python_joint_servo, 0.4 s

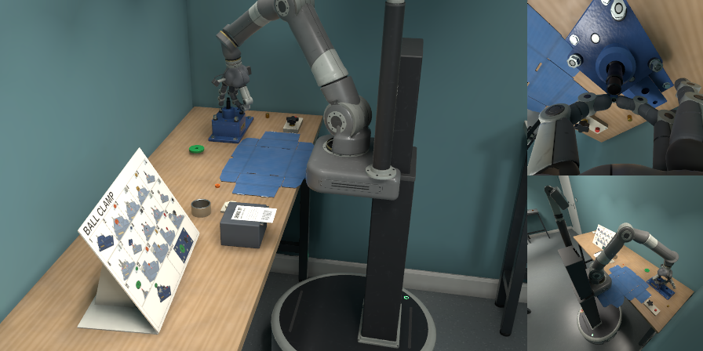R joints 27 29 -10 95 -22 68 -8, 504 -351 96, -10 -10 -99, 72 -70 0, 6, tips 0 -18 158, 30 105 171, 0 12 160, -30 111 168. Torso joints 667. Base. Camera -110 1823 953, 21 -87 -45, -97 -23 -1
arm.servo_j([0.470, 0.506, -0.173, 1.653, -0.389, 1.184, -0.143])
arm.gripper.move(0.006)
arm.move_thumb(0.000, -0.018, 0.158)
arm.move_index(0.030, 0.105, 0.171)
arm.move_middle(0.000, 0.012, 0.160)
arm.move_ring(-0.030, 0.111, 0.168)
torso.move(0.667)
base.move(0.000, 0.000, 0.000)

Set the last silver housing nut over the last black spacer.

arm.servo_j([0.554, 0.490, -0.122, 1.674, -0.264, 1.147, -0.234])
arm.gripper.move(0.014)
arm.move_thumb(0.000, -0.020, 0.158)
arm.move_index(0.030, 0.107, 0.170)
arm.move_middle(0.000, 0.017, 0.160)
arm.move_ring(-0.030, 0.112, 0.168)
